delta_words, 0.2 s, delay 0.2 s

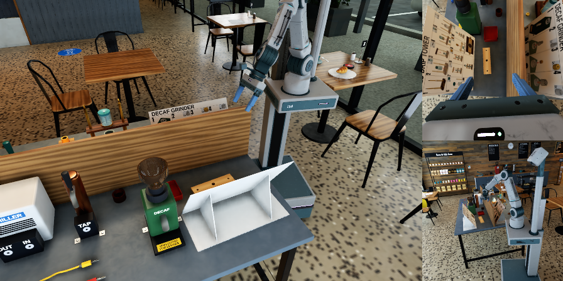R 128 575 1074, -46 86 -24, -47 0 88, 88. Base. Camera 949, 0 58 81, 100 1 0

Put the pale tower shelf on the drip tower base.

R left 11 down 23 near 8 B500500499
